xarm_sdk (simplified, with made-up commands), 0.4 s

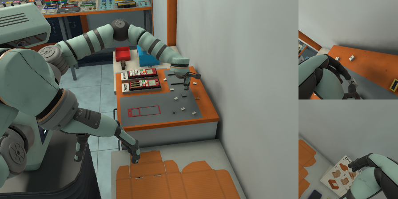R 365 -376 1307, 0 0 -100, 100 0 0, 81, tips 13 -10 103, 18 89 104, 3 90 105. L 624 339 949, 6 -2 -100, -31 -95 0, 5, tips 15 -25 91, 16 -49 92, 6 -36 58. Base. Camera 447 -695 1666, 0 80 -60, 100 -2 -4
right.set_servo_cartesian([364.7, -376.0, 1306.8, 179.8, 0.2, 90.2])
right.set_gripper_position(850)
right.move_thumb(12.6, -10.3, 103.3)
right.move_index(17.8, 89.0, 104.3)
right.move_middle(3.4, 89.6, 105.3)
left.set_servo_cartesian([624.4, 339.3, 948.9, -179.9, -3.4, -17.8])
left.set_gripper_position(52)
left.move_thumb(15.0, -25.2, 90.5)
left.move_index(15.6, -49.2, 92.0)
left.move_middle(5.6, -36.3, 58.0)
base.move(0.0, 0.0, 0.0)

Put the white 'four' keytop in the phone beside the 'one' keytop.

right.set_servo_cartesian([363.7, -375.5, 1307.2, 179.8, 0.2, 90.2])
left.set_servo_cartesian([521.3, 371.0, 973.4, -180.0, -4.0, -7.2])
left.set_gripper_position(14)
left.move_thumb(15.4, -26.9, 89.1)
left.move_index(16.0, -46.1, 90.6)
left.move_middle(5.6, -36.2, 58.6)
base.move(0.0, -0.2, 0.0)
